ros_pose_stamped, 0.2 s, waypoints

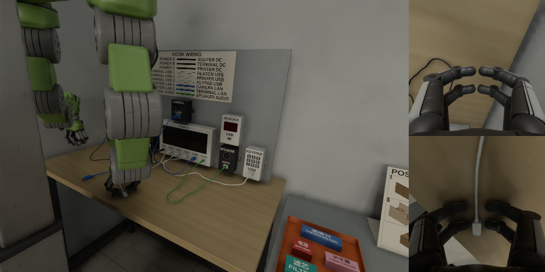R 252 56 848, -2 -4 -100, 90 -44 0, 25, tips 18 -21 130, 18 21 130, -18 21 131, -18 -21 130. L 359 560 923, 4 1 -100, -17 99 0, 3, tips 19 10 131, 18 -10 130, -18 -10 130, -18 9 131. Base. Camera -247 -581 1336, 85 46 -28, 49 -87 6
right_pose: {position: {x: 0.2517, y: 0.0560, z: 0.8476}, orientation: {x: 0.849, y: 0.527, z: -0.019, w: 0.013}}
right_gripper: {position: 0.0253}
right_thumb: {thumb_x: 0.0185, thumb_y: -0.0207, thumb_z: 0.1299}
right_index: {index_x: 0.0184, index_y: 0.0206, index_z: 0.1298}
right_middle: {middle_x: -0.0184, middle_y: 0.0206, middle_z: 0.1308}
right_ring: {ring_x: -0.0184, ring_y: -0.0208, ring_z: 0.1304}
left_pose: {position: {x: 0.3595, y: 0.5598, z: 0.9226}, orientation: {x: -0.086, y: 0.996, z: 0.002, w: 0.023}}
left_gripper: {position: 0.0034}
left_thumb: {thumb_x: 0.0187, thumb_y: 0.0099, thumb_z: 0.1306}
left_index: {index_x: 0.0184, index_y: -0.0095, index_z: 0.1303}
left_middle: {middle_x: -0.0184, middle_y: -0.0096, middle_z: 0.1304}
left_ring: {ring_x: -0.0184, ring_y: 0.0089, ring_z: 0.1308}
base: {forward: 0.0000, left: 0.0000, turn_left: 0.000}

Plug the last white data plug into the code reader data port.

right_pose: {position: {x: 0.2513, y: 0.0552, z: 0.8456}, orientation: {x: 0.849, y: 0.528, z: -0.019, w: 0.013}}
right_thumb: {thumb_x: 0.0185, thumb_y: -0.0193, thumb_z: 0.1309}
right_index: {index_x: 0.0184, index_y: 0.0199, index_z: 0.1306}
right_middle: {middle_x: -0.0184, middle_y: 0.0191, middle_z: 0.1307}
right_ring: {ring_x: -0.0184, ring_y: -0.0193, ring_z: 0.1304}
left_pose: {position: {x: 0.3597, y: 0.5600, z: 0.9223}, orientation: {x: -0.086, y: 0.996, z: 0.002, w: 0.022}}
left_index: {index_x: 0.0184, index_y: -0.0090, index_z: 0.1306}
left_middle: {middle_x: -0.0184, middle_y: -0.0091, middle_z: 0.1305}
left_ring: {ring_x: -0.0184, ring_y: 0.0098, ring_z: 0.1313}
